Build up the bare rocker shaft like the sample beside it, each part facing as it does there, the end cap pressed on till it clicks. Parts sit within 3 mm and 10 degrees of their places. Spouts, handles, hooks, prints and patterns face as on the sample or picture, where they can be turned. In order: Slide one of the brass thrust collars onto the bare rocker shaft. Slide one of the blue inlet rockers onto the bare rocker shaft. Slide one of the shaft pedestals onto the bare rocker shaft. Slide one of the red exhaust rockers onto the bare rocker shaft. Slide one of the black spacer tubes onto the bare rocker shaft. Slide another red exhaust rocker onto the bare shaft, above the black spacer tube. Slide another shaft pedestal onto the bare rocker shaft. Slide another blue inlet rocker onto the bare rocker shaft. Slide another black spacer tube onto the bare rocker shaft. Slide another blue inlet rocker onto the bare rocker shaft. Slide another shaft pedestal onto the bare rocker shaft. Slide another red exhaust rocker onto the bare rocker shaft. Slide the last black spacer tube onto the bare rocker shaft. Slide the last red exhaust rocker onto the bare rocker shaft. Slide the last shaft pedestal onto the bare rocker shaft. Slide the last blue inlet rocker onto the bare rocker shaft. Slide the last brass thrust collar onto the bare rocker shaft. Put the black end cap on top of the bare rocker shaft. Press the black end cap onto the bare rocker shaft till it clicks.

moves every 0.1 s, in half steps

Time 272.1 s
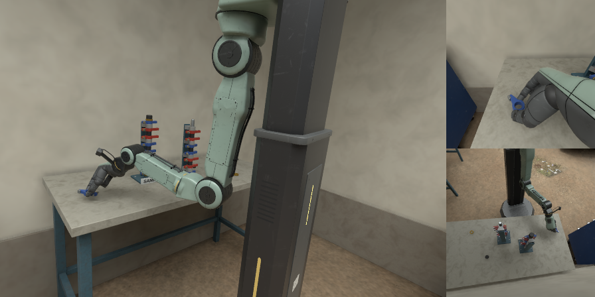C512 R376608483447582476459500591014t520532648i521576650m508554576r486552567e499578438

R528516468500514500500
R515522481500506500500
R505522492
R502522498
R500514500
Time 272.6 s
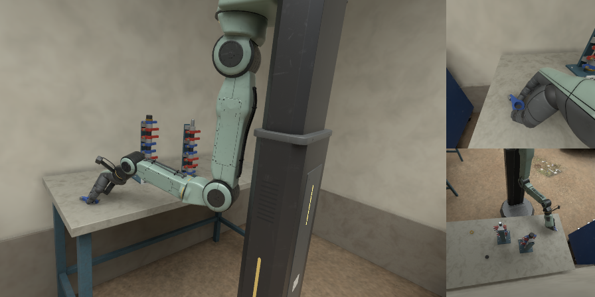C512 R379614480446582479463500593014t521532648i521576650m508554576r486552567e505578435

hold
R500500502500502498500
hold
R500498500500500500500
Rt502515496i502485495
R500500500t501506499i501494499
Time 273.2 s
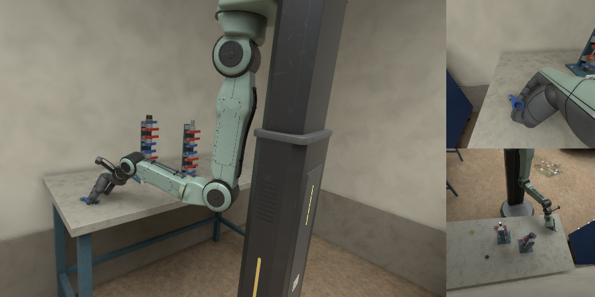C512 R379614480446582479464500593014t521532649i521576650m508554576r486552567e505578435

Rt500499500i500501500
hold
Rt500499500
Ri500500499
Rt500498500i500502500
Rt500494500i499508500m500499503r500499503
Rt499493500m500498508r500499506
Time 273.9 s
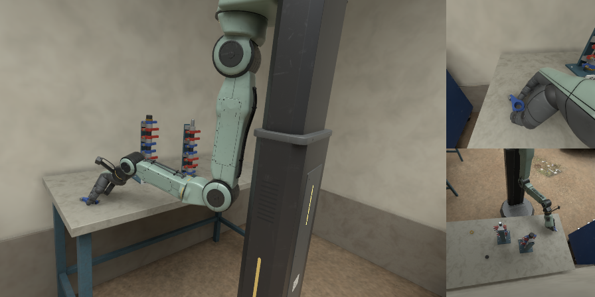C512 R379614480446582479464500593020t521528649i521581650m508554577r486552568e505578435

Rt499497500i499505500m500498509r500499506
R500498500t499500500i499501500m500500508r500499506
R502484500500498500500m500500506r500499506
R502470502500494500500i499501500m500500503r500498505
R500468504500486500500m500500502r500498504
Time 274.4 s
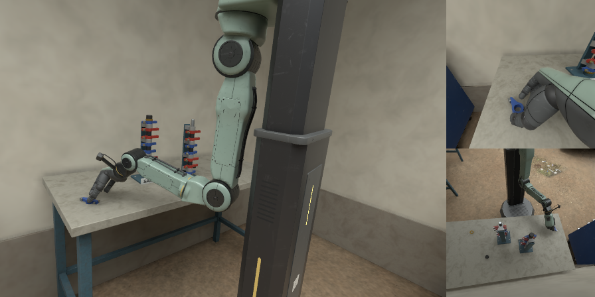C512 R380611480447582478462500592025t520525649i519586650m508552588r486549578e505578435

R498472504500480500500
R496480506500472500500
R495484508500466500500
R495486508500464500500
R497490508500464500500i500499500
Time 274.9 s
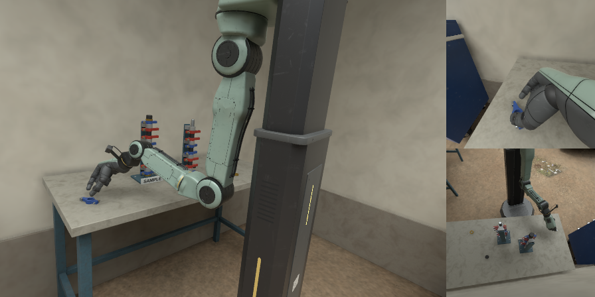C512 R379605481455582465438500579025t520525649i519587650m508552589r486548580e500578438

R497492508500464500500
R494492506500464500500
R492494507500464500500
R495496508500464500500
R495496508500464500500
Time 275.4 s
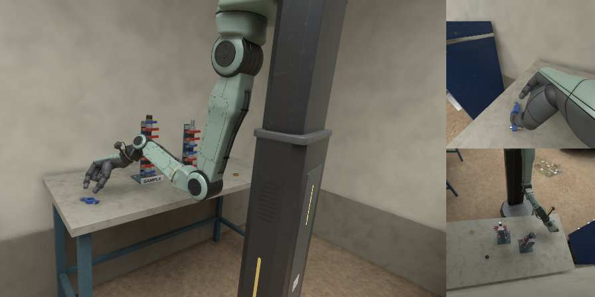C512 R378603483471582451413499550025t520525649i519587650m508552589r486548580e491576447

R494494506500464500500
R494494506500464498500
R492496505500466498500
R492496507500466500500
R494496506500464500500
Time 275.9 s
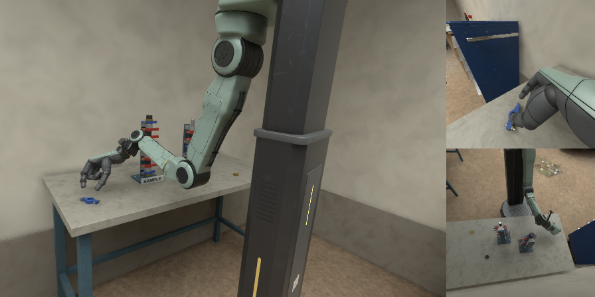C512 R377602484490582444401499517025t520525649i519587650m508552589r486548580e479572458

R494494504500464500500
R492494505500464500500
R492494505500464500500
R492494505500464498500
R492496505500464498500
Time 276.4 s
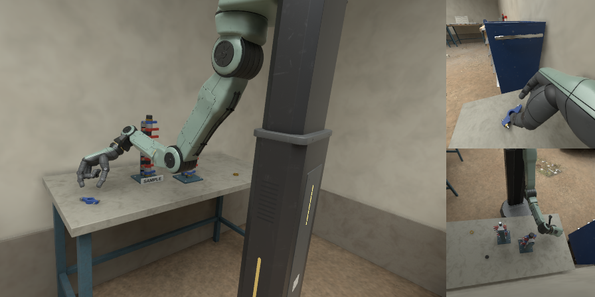C512 R376600485510582443402500482025t520525649i519587650m508552589r486548580e466563470

R492496505500464500500
R494498502500466500500
R494498500502466500500
R492500501502466500500
R492504501500470500500
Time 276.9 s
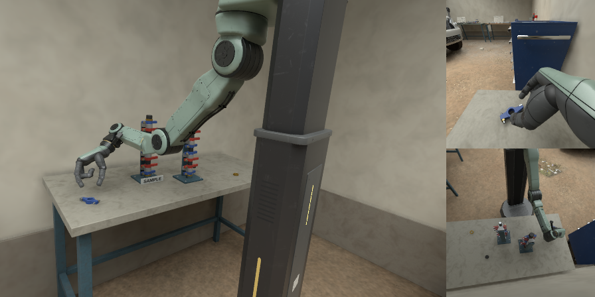C512 R375600486528582450413500451025t520525649i519587650m508552589r486548580e452550479

R492506501500476500500
R494510498502482500500
R496514496502488500500
R496518494500494500500
R498516496
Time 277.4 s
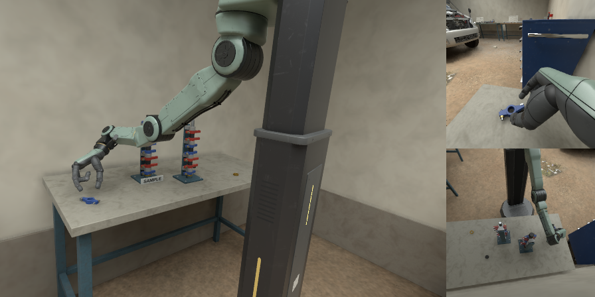C512 R374604485535582454420500440025t520525649i519587650m508552589r486548580e443539483

R498510498
hold
hold
R509512487500502502500
R518524477500504500500
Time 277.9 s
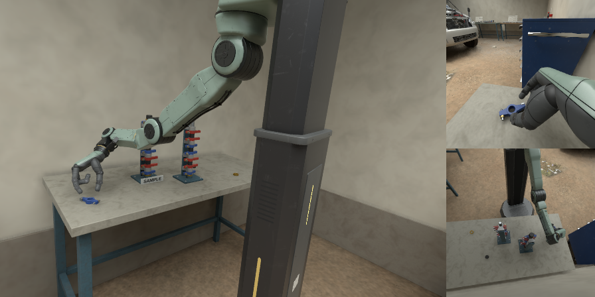C512 R374606484534582454420500440025t520525649i519587650m508552589r486548580e444541482

R520532477500504500500
R513532483500504500500
R507530491
R504522498
R500510502
